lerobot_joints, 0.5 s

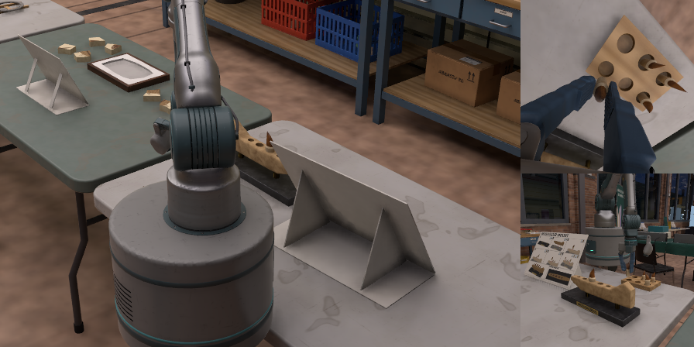R joints -71 50 118 2 11 36, 176 436 82, 0 1 -100, -55 83 1, 21. Torso joints 275. Base. Camera -578 -1404 1229, 41 77 -49, 89 -46 0
{"j1.pos": -71.2, "j2.pos": 50.3, "j3.pos": 117.6, "j4.pos": 1.6, "j5.pos": 11.3, "j6.pos": 35.9, "grip.pos": 23, "t1.pos": 274.6, "forward.pos": 0.0, "left.pos": 0.0, "turn_left.pos": 0.0}

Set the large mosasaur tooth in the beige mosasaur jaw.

{"j1.pos": -62.1, "j2.pos": 50.7, "j3.pos": 101.3, "j4.pos": -0.2, "j5.pos": 27.1, "j6.pos": 77.1, "grip.pos": 0, "t1.pos": 274.5, "forward.pos": 0.0, "left.pos": 0.1, "turn_left.pos": 0.0}
